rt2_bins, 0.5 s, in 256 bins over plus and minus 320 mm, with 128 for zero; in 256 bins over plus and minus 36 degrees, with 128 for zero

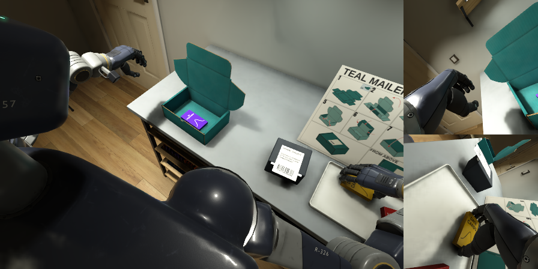R 368 -655 841, 31 -15 -94, 46 89 0, 85, tips 15 -3 125, 21 97 125, 4 97 125, -12 92 121, -27 93 108. L 577 162 1038, 47 -17 -87, -82 29 -50, 28, tips 15 -25 124, 21 -68 126, 4 -68 125, -12 -69 121, -28 -71 109. Base. Camera -6 -226 1505, 57 16 -80, 23 -97 -3

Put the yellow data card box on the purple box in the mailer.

0 129 136 163 128 128 128 69 128 127 128 128 127 128 128 128 128 128 128 128 128 128 128 128 128 128 128 128 128 180 128 128 128 128 128 128 128 128 128 128 128 128 128 128 128 128 128 128
